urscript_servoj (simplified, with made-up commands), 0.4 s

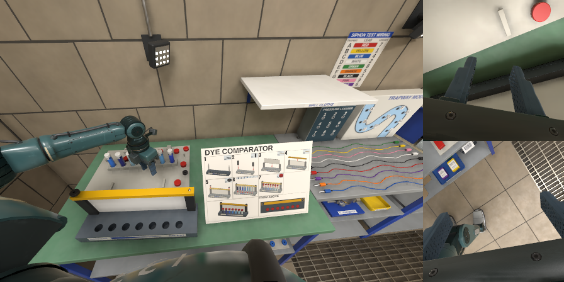R joints -66 48 20 135 -149 52 -152, 201 -368 864, 33 1 -94, -2 -100 -1, 110. L joints 59 66 -72 97 76 -81 15, 438 374 944, -1 1 -100, -26 -96 0, 43. Torso joints 501. Base. Head 15 40. Camera 111 22 1438, 74 20 -64, 26 -97 0
right: servoj([-1.1575, 0.8341, 0.3574, 2.3567, -2.6026, 0.9129, -2.6572])
right: rq_move(0)
left: servoj([1.0248, 1.1536, -1.2636, 1.6967, 1.3306, -1.4153, 0.2620])
left: rq_move(156)
set_torso([0.501])
set_base([0.000, 0.000, 0.0000])
set_head([0.2622, 0.7002])

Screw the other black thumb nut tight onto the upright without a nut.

left: servoj([1.0067, 0.9492, -1.2398, 1.5078, 1.2612, -1.4213, 0.7966])
set_base([0.000, 0.000, -0.0002])
